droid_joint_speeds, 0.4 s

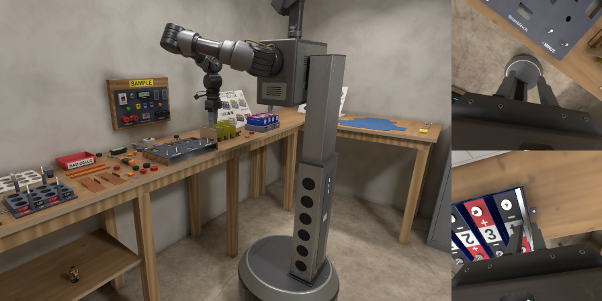R joints 94 57 -122 54 -66 18 -88, 516 -642 968, 0 -1 -100, -2 -100 1, 20. L joints 108 25 -120 135 -63 -3 34, 380 190 1032, 0 0 -100, 34 -94 0, 46. Torso joints 846. Base. Camera -533 1231 1321, 60 -74 -30, -78 -62 0

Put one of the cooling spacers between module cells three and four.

[0.05, 0.01, 0.00, 0.02, -0.04, 0.00, -0.01, 0.82, 0.00, 0.00, 0.00, 0.00, 0.00, 0.00, 0.00, 0.58, 0.000, 0.000, 0.000, 0.000]
